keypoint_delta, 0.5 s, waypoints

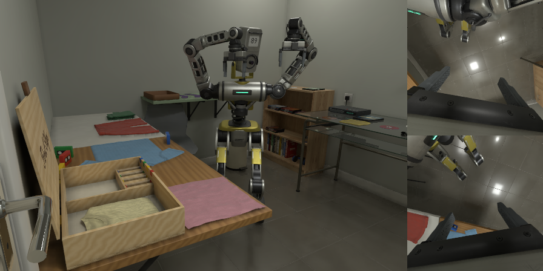R 165 71 1461, 1 100 0, 85 -1 -53, 98. L 485 16 1519, 0 100 0, 99 0 -10, 110. Base. Camera 423, 0 27 96, 100 -1 0

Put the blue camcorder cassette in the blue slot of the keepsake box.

R439512480534500526462500472 L500500500 B500500500
